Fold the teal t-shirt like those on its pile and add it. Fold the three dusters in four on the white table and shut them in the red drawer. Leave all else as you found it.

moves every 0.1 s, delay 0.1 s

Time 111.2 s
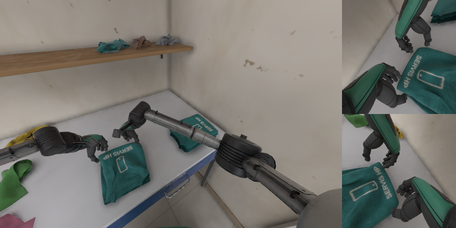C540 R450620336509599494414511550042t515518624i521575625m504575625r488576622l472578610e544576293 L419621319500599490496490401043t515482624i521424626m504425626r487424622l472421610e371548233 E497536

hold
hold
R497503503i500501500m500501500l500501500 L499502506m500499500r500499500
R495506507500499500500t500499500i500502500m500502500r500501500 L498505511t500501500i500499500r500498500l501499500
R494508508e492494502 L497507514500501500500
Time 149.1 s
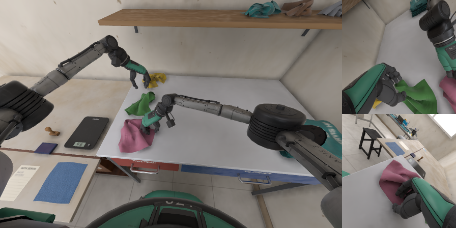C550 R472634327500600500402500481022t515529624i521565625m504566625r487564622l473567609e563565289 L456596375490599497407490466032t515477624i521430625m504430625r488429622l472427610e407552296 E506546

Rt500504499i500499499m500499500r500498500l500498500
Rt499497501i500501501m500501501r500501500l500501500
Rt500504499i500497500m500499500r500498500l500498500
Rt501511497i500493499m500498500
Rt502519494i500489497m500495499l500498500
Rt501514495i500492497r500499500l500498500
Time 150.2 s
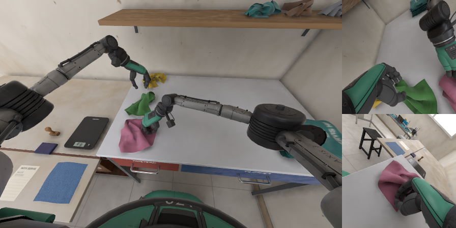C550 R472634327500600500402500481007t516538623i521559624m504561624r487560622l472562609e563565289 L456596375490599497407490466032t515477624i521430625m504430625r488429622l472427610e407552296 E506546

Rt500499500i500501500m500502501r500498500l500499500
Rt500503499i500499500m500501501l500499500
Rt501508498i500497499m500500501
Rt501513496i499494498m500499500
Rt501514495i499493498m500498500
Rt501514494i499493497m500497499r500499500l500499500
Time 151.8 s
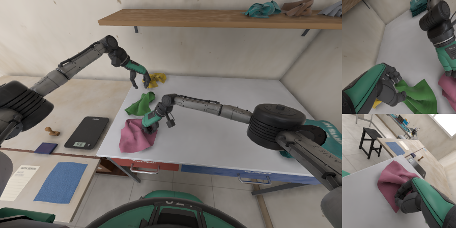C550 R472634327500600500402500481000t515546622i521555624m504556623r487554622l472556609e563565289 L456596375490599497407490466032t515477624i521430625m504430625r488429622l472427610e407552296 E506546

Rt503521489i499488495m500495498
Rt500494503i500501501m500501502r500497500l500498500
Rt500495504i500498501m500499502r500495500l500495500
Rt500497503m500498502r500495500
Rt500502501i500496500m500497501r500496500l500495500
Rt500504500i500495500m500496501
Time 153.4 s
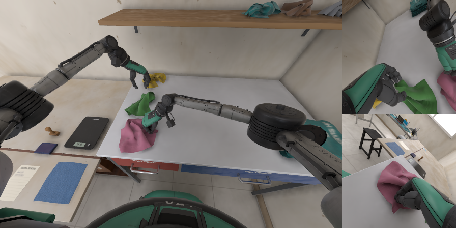C550 R472634327500600500402500481000t513550624i520553626m504550625r487547622l472549609e563565290 L456596375490599497407490466032t515477624i521430625m504430625r488429622l472427610e407552296 E506546

hold
R500500500
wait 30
R500495500
R500491500
R500489500
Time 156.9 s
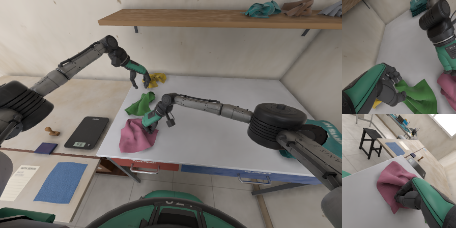C550 R472633327500600500402500481000t514550623i521554627m504550625r487547622l472549609e563564289 L456596375490599497407490466032t515477624i521430625m504430625r488429622l472427610e407552295 E506546

R501491500t505528485i499481492
R501492500t504519491i499484494m500496498r500502500l500503500
R501494500500500501500t502504497i501491497m500498499r500503500
R501495499t501486501i502501499m499507501r500507500l500509500
R501496499t500492500i501498499m499502501r500503500l500503500
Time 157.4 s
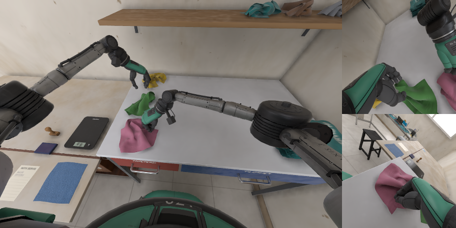C550 R473629327499600500402500481000t514548624i522554627m504550625r487549622l473551609e564563290 L456596375490599497407490466032t515477624i521430625m504430625r488429622l472427610e407552296 E506546

R502496499t500488500i500504500m499507501r500507500l500506500
R502497499500500501500t500495500i500502500m500503500r500503500l500503500
R503497499t500491500i500508500m500508500r500508500l500506500
R503497499t500497500i500503500m500503500r500504500
R503498499t501493500i500507500m500507500r500508500l500507500
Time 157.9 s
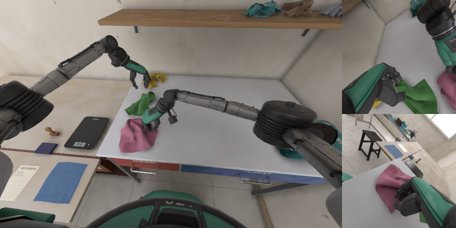C550 R474627327498600500402498482010t514534624i521559626m503559626r487558622l472560609e566563290 L456596375490599497407490466032t515477624i521430625m504430625r488429622l472427610e407552296 E506546

R502498498500500501500t501498501i500502500m501502500r500503500l500504500
R503499498t501493501i499507500m501507500r500508500l500508500
R503499498t500490501i500510500m501510500r500510500l500510500
Rt500491500i500509499l500509500
hold
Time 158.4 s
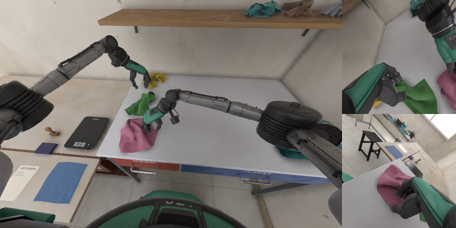C550 R475627326497600500402498482029t515525625i521569626m504569625r487570622l472571609e568563289 L456596375490599497407490466032t515477624i521430625m504430625r488429622l472427610e407552296 E506546

Rl500502500
hold
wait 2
R500505501500498501500t500501500i500501500m500499500r500499500
R498510501499496501500i500499500m500498500l500499500
R498513502499495500500t501505499
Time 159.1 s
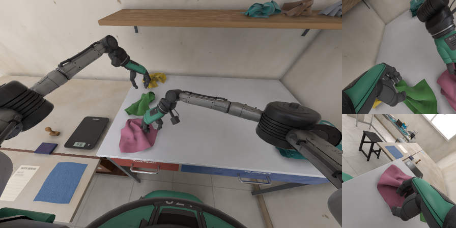C550 R475628326497600500402497480036t515522624i521573625m504572626r487572622l472575609e568563289 L456596375490599497407490466032t515477624i521430625m504430625r488429622l472427610e407552296 E506546

R497511502500495500500t500502500r500499500l500498500
R498509502500495500500t500502500
R498508501500495501500t500505499i500498500m500498499r500498500
R499507501500495501500t500499500i500501500m500499500l500499500
R499506501500495501500t500503500i500499500m500498500l500499500
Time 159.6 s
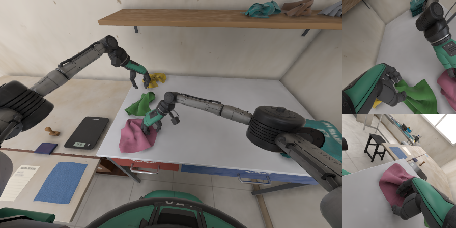C550 R474633327496600499404496471028t515527624i521571625m504570625r487570622l472573609e563566289 L456596375490599497407490466032t515477624i521430625m504430625r488429622l472427610e407552296 E506546

R499504501500495500500t500498500m500499500
R500503500500495500500t500501500r500496500l500495500
Rt500505499i500497499m500499499r500495500
R500503500t500509498i500496499m500498499
Rt500507499
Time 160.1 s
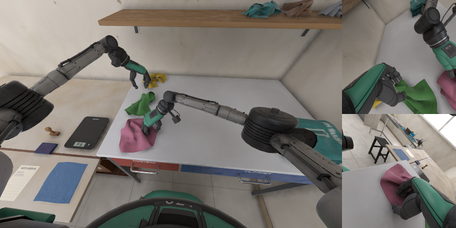C550 R474634327496600498407495465024t516529623i521569624m504568625r487566622l472568609e560567289 L456596375490599497407490466032t515477624i521430625m504430625r488429622l472427610e407552296 E506546

Rt500509498i499495500m500497500
Rr500499500l500499500
Rt501507498i500495499m500497500r500498500l500498500
Rt500503499m500497500r500497500l500497500
Rt500502500i500498500l500497500
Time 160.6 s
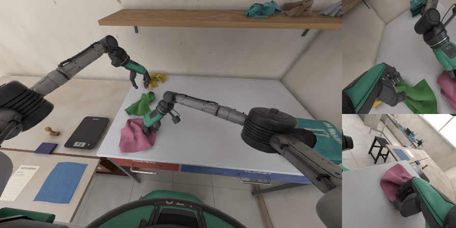C550 R473634327495600498407495465008t516540621i521562624m504564624r487564622l472566609e560567289 L456596375490599497407490466032t515477624i521430625m504430625r488429622l472427610e407552296 E506546

Rt500499501r500498500
Rt500502500i500498500m500498500r500498500l500498500
Rt499489504i500503502m500501502r500502500l500502500
Rt499493503i500503501m500503502r500499500l500499500
Rt500500501i500499500m500501501r500498500l500498500
Rt501508498i500495499m500499500r500496500l500496500
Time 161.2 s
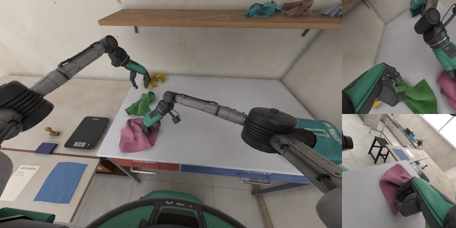C550 R473634327495600498407495465010t515537623i521562625m504562624r487562622l472564609e560567289 L456596375490599497407490466032t515477624i521430625m504430625r488429622l472427610e407552296 E506546

hold
Rm500498500
Rt500504499i500497499m500498500r500499500l501498500
Rr500499500
Rt500506498i500496499m500497500r500498500
Ri500496499l500499500
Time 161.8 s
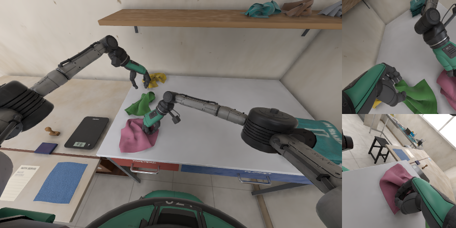C550 R473634327495600498407495465000t516545621i521557624m504560624r487558622l473559609e560567289 L456596375490599497407490466032t515477624i521430625m504430625r488429622l472427610e407552296 E506546

Rt501509496i500494498m500497499
Rm500497499r500499500l500499500
Rt501512495i499491497m500497499l500499500
Rt501512495
Rt502516492i499488496m500496499r500499500l500499500
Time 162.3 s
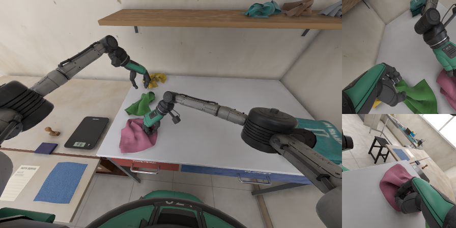C550 R473634327495600498407495465000t516548620i521556624m504556623r487556622l473558609e560567289 L456596375490599497407490466032t515477624i521430625m504430625r488429622l472427610e407552296 E506546

Rt502517491i499487495m500495499r500498500l500498500
Rt502517491
Rt502517491i499486494
Rm500496498r500499500
Rt503517491l500499500
Ri500485494
hold
Rr500499500
hold
R501496500t503517491
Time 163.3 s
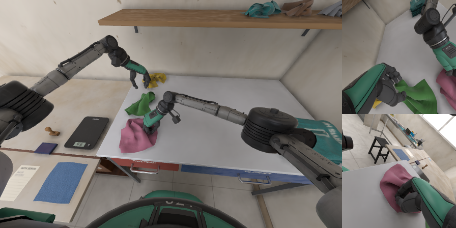C550 R473634327495600498407495465000t516550620i520557625m504554623r487553622l472555609e560567289 L456596375490599497407490466032t515477624i521430625m504430625r488429622l472427610e407552296 E506546

R501491499
R501487500e505491503
R501486500
R501486500
R501487499
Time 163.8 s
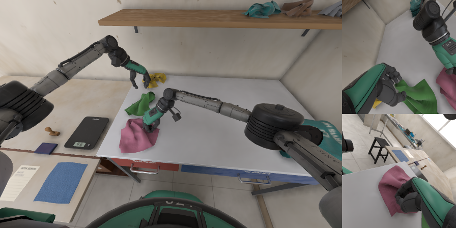C550 R474630327496600498406496465000t515551620i521557625m504552622r487552622l472555609e561565289 L456596375490599497407490466032t515477624i521430625m504430625r488429622l472427610e407552296 E506546

R501491499t500493505i500497501m500500503r500495500l500494500
Rt500492505r500498500l500498500
Ri500495500m500499502
Rt500502499i500494498
Rt500503499
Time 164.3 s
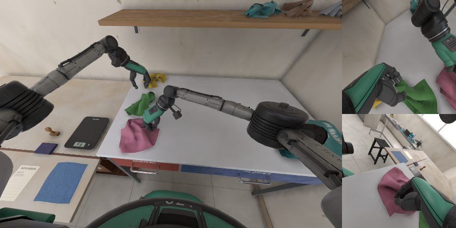C550 R474627327496600498406495465000t515544624i521555626m504552625r487550622l472552609e563564290 L456596375490599497407490466032t515477624i521430625m504430625r488429622l472427610e407552296 E506546

Rt500504499
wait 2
R499496496500499500500t500501499i500497499m500501499r500502500l500501500
R497491492500498499500t500499500m500501500l500502500
R495488489501498498500t500492500i500503499m500506500r500508500l500505500
R495489488501498498500t500492501i500503500m500502501r500503500
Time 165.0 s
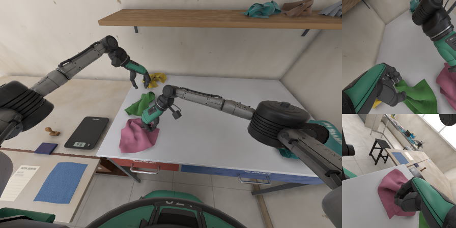C550 R473625325497600498407496463000t515543624i521554626m504553625r487552622l472554609e563563290 L456596375490599497407489466032t515477624i521430625m504430625r488429622l472427610e407552295 E506546

R495491488501497499500t500492500i500505500m500506500r500507500l500505500
R495492488500497499500m500503500r500503500l500504500
R495494488500497499500t500494500i500505500m500507500r500507500l500507500
R495496488501498498500t500496500m500504500r500503500l500503500
R495498488501497499500t500495500i500505500m500506500r500506500l500506500
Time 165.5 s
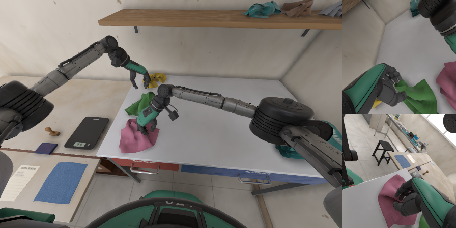C550 R471621319499600499409499459013t515533624i521561625m504561625r487561622l472562609e564561291 L456596375490599497407490466032t515477624i521430625m504430625r488429622l472427610e407552296 E506546

R494499488500497499500t500498500i500503500m500502500r500502500l500503500
R494500488500497500500t500495500i500505500m500505500r500506500l500507500
R494501489500497500500t500498500i500503500m500502500r500502500l500502500
R495502489500497500500t500494500i500505500m500506500r500506500l500506500
R494503488500497500500t500498500i500502500m500503500r500502500l500501500e497499501
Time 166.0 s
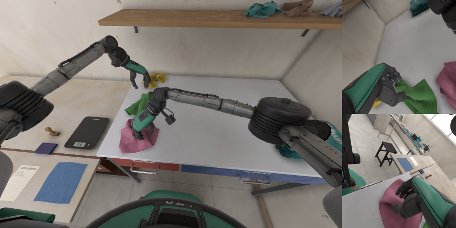C550 R468621314500600500411500455023t515528624i521567625m504566625r487567622l472569609e563561291 L456596375490599497407490466032t515477624i521430625m504430625r488429622l472427610e407552296 E506546

R494504488500497500500t500494500i500505500m500505500r500505500l500506500
R494505489500497500500t500490500i500509500m500509500r500509500l500510500
R496504492t500489500i500510500m500510500r500510500l500510500
R498502496500499500500
hold
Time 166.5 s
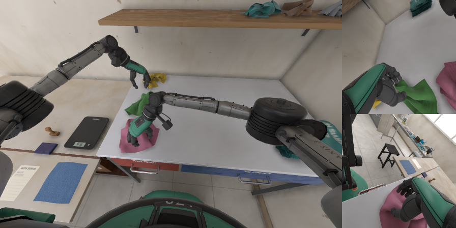C550 R466623309500600500413500451046t514516624i521578625m504578625r487578622l472580610e561561291 L456596375490599497407490466032t515477624i521430625m504430625r488429622l472427610e407552296 E506546

hold
Rl500501500
R500503500
R501511500
R501518500
R501520500499500501500
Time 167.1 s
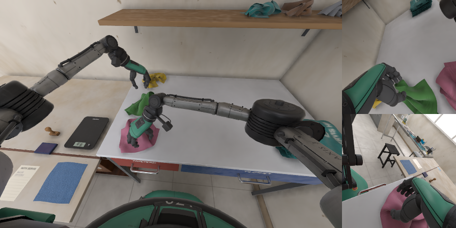C550 R466625309500600500413500451050t514514624i521579625m504580625r487580622l472582610e561562291 L456596375490599497407490466032t515477624i521430625m504430625r488429622l472427610e407552296 E506546

R500517500
R500514500
R500511500
R500508500500500501500
R500504500
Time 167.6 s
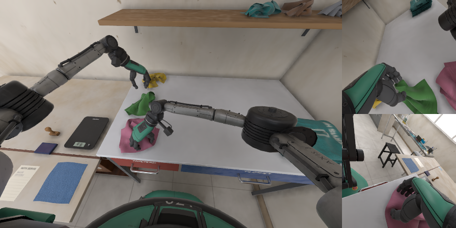C550 R466633309499600499413499451050t514514624i521579625m504580625r487580622l472582610e559567289 L456596375490599497407490466032t515477624i521430625m504430625r488429622l472427610e407552296 E506546

R501501500
R501501500t500501500i500499500m500499500r500499500
Rt501504500i500498500r500495500l500495500
Rt501510500i500495500m500497500r500494500l500494500
Rt501516498i499492499m500496499
